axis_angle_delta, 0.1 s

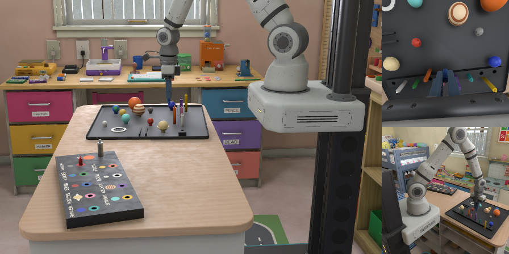R 444 -247 106, 0 0 -100, -9 -100 0, 9. Base. Camera 527 1598 553, -9 -95 -30, -100 9 1

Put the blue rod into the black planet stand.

position: 1.9 5.1 -0.1; rotation: 0.43 -0.10 0.90 1.1; gripper: 0.0
base: 0.0 0.0 0.0
